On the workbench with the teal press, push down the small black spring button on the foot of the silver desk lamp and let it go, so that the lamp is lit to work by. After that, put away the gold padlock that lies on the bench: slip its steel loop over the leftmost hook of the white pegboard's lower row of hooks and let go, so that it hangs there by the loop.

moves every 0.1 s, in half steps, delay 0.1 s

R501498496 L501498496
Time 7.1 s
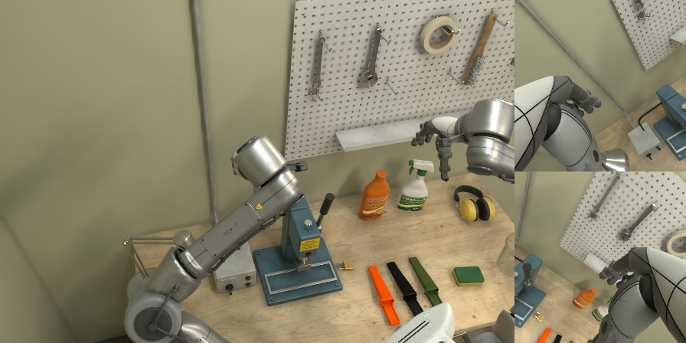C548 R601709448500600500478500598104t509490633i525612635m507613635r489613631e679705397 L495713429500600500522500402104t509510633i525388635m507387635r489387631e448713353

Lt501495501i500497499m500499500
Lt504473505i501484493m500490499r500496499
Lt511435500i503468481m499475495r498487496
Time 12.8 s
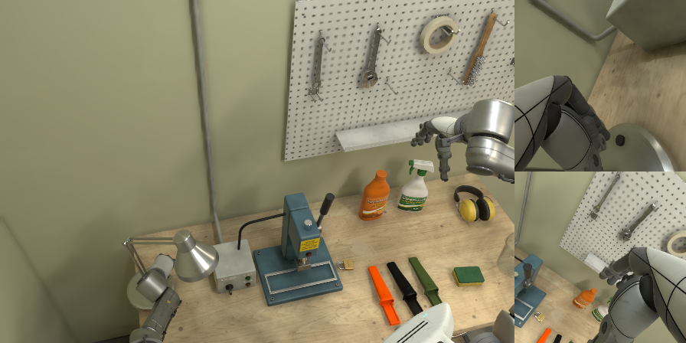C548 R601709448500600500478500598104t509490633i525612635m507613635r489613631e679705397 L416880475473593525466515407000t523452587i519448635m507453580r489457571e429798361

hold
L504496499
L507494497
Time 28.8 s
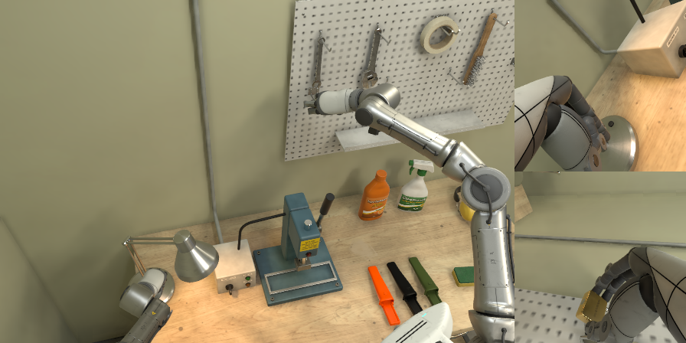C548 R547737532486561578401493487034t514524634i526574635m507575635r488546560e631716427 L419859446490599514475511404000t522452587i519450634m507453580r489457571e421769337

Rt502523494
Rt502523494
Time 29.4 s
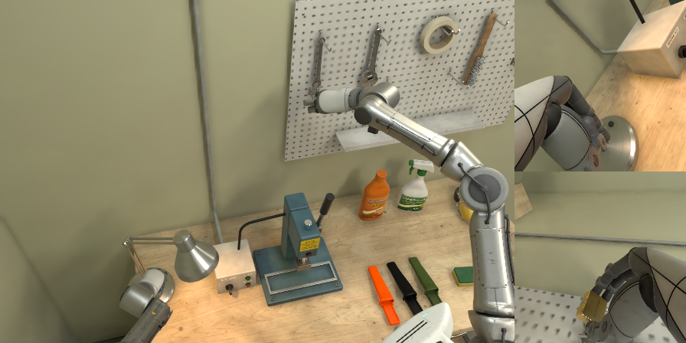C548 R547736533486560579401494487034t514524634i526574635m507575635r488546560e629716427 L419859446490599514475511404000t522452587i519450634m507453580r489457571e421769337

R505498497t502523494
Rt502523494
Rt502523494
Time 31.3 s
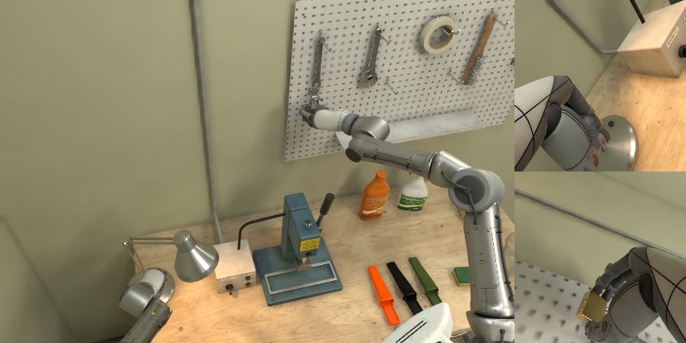C548 R545749543482522596402490484034t514524634i526574635m507575635r488546560e626716427 L418859446490599514475512404000t522452587i519450634m507453580r489457571e421769337

R504514513530500503500t502523494i498489497e487536524
R502512509524500502500t502522494e495538526
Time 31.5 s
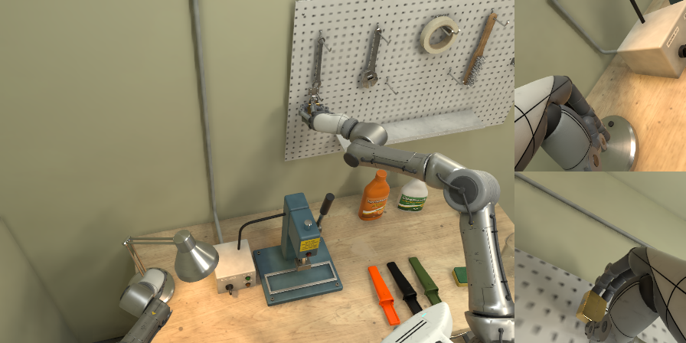C548 R545750545482510598402490483034t514524634i527574635m507575636r488546560e624718428 L419859446490599514475511404000t522452587i519450634m507453580r489457571e421769337

R501510504520498502500t502522494m499490496e500536524
R500504500514498503500t502521494e499530518
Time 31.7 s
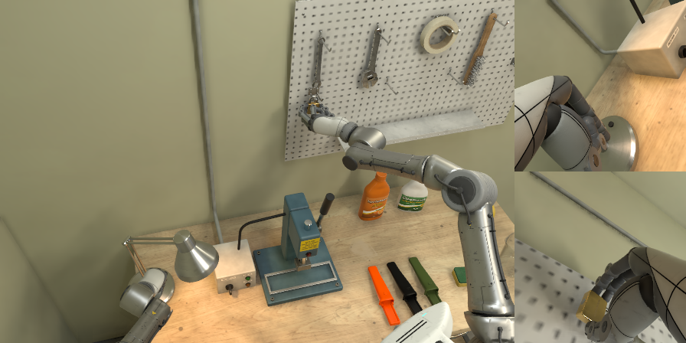C548 R545751546482503598402491482035t514524634i526574635m507575636r488546560e624721430 L419859446490599514475511404000t522452587i519450634m507453580r489457571e421769337

R502502498t502522494
R503498496502500500500t503524494m500489497
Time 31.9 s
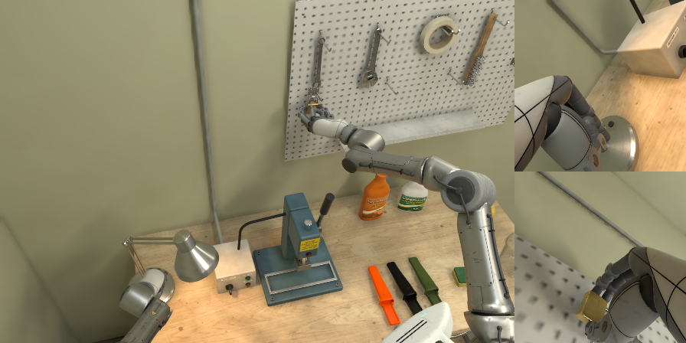C548 R544752547481498598402491481035t514524634i526574635m506575635r488546560e625723431 L419859446490599514475511404000t522452587i519450634m507453580r489457571e421769337

Rt503526493i499487496m500488496
Rt503527493
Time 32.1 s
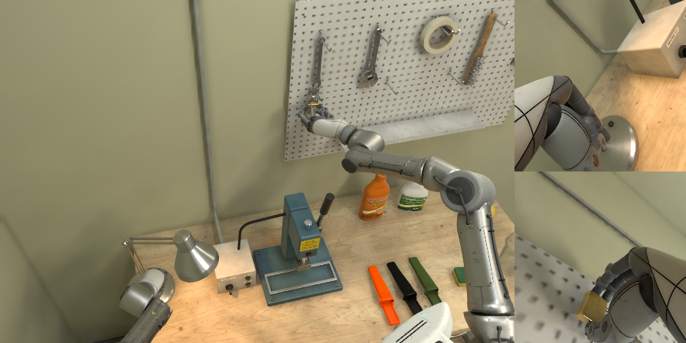C548 R544752547481498598402491481035t514524634i526574635m507575635r488546560e625723431 L419859446490599514475511404000t522452587i519450634m507453580r489457571e421769337

Rt501514497i499493498m499494498
Rt500499500i499500500m499500500
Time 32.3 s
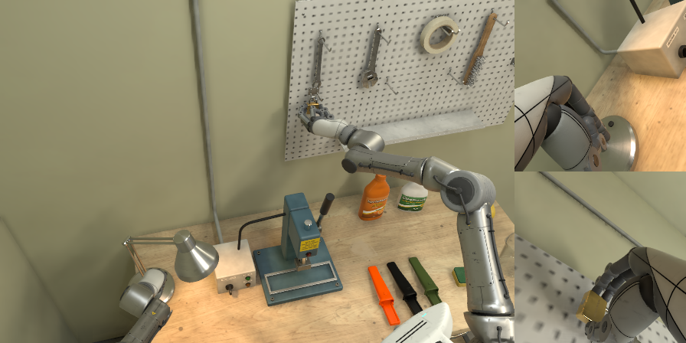C548 R544752547481498598402491481034t514524634i527574635m507575635r488546560e625723431 L419859446490599514475511404000t522452587i519450634m507453580r489457571e421769337

R505498495i499501500
R505498493i500501500m500501500
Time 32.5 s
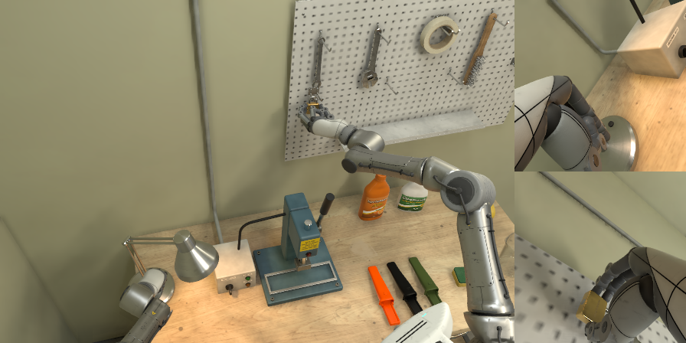C548 R544752547481498598402491481037t514522634i526575635m506576636r488546560e625723431 L419859446490599514475511404000t522452587i519450634m507453580r489457571e421769337

R506496491t500500499i500501500
Ri500501500m500501500
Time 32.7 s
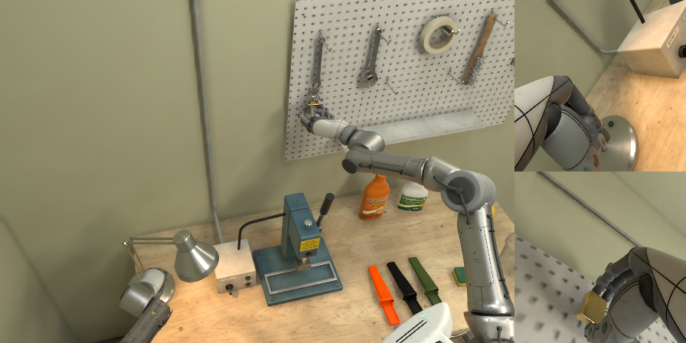C548 R544752546481498598402491481038t514522634i526576635m506577636r488546560e625723431 L419859446490599514475511404000t522452587i519450634m507453580r489457571e421769337

R504498487t499496500i500505500m500505499r500500501
R508500479t499492500i500509500m500509499r500498505
